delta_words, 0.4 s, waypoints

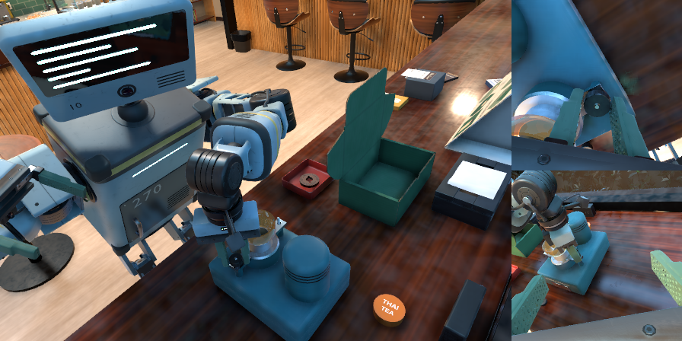R -347 328 365, 89 42 -15, -19 7 -98, 110. L -101 518 416, 0 100 -1, -100 0 -7, 30. Base. Camera 650, -7 60 80, 99 12 0

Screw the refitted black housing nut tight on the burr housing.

R right 0 L right 0 cw 3 close 11 B500500500
